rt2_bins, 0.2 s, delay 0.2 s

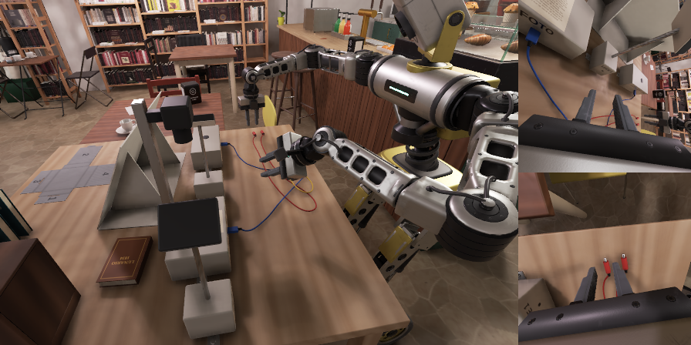R 400 -516 59, 0 0 -100, -100 -2 0, 29. L 489 -2 155, 55 -60 -59, -14 -75 64, 32. Base. Camera 653 577 556, -20 -80 -57, -96 27 -3

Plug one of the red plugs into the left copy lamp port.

0 127 127 115 128 128 128 188 128 128 128 128 128 128 181 128 128 128
